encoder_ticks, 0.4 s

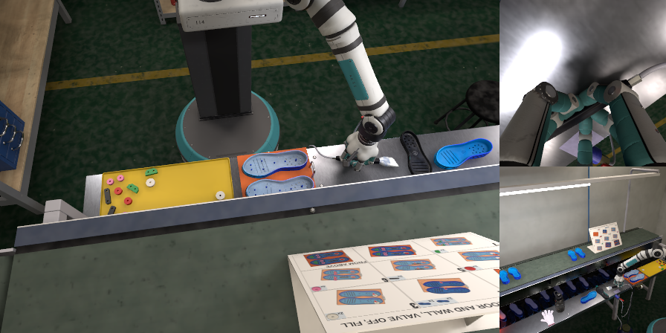R joints -38 71 64 0 44 -127, 579 412 14, 0 0 -100, -97 25 0, 17, tips 0 -10 139, 11 -9 141, 9 17 143, -8 18 144, -11 -10 141. Torso joints 764. Base. Camera 1037 -17 1035, -43 6 -90, 15 99 0
1611,2860,2774,2047,2554,603,17,0,-10,139,11,-9,141,9,17,143,-8,18,144,-11,-10,141,764,0,0,2048

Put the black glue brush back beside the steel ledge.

1610,2860,2774,2046,2555,605,20,0,-12,139,12,-9,141,10,17,143,-9,20,144,-13,-10,142,764,0,0,2048
